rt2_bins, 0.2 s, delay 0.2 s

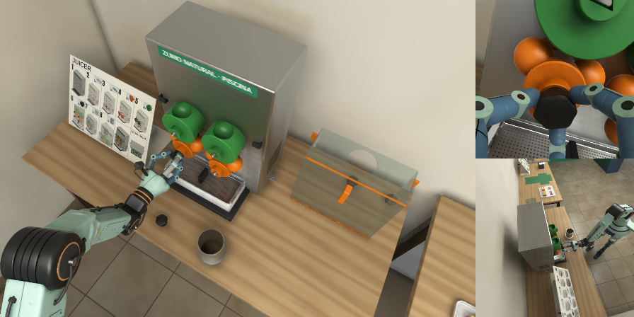R 708 -125 199, 91 -42 -1, -41 -90 -15, 35, tips 0 -25 145, 24 11 146, -20 15 145. Base. Camera 162 -371 1095, 53 4 -84, 10 -99 2

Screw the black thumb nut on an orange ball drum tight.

0 128 128 128 128 128 128 154 128 122 128 132 132 128 121 130 129 128 128 128
